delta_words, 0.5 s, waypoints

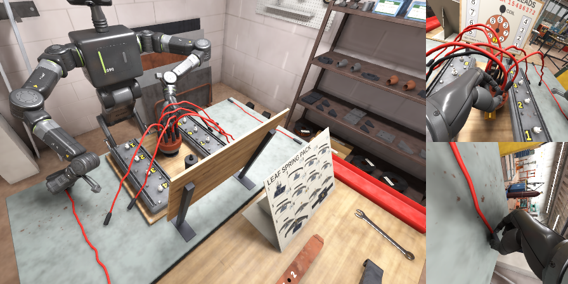R -594 750 490, -46 78 43, -68 0 -73, 9, tips 15 30 124, 15 64 125, 6 43 74, -10 40 66, -21 39 60. L -205 588 746, -47 61 -64, -83 -5 56, 1, tips 14 -36 122, 17 -61 124, 7 -45 63, -10 -43 56, -22 -42 51. Base. Camera 764, 3 68 73, 100 -5 0

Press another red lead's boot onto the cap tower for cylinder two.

R up 7 close 9t501514496i503485496m500500499r500500499l500500499 L left 1 down 11 tipaway 0 close 1t505471486i505530485m500500500r500500500l501501501 B500500500
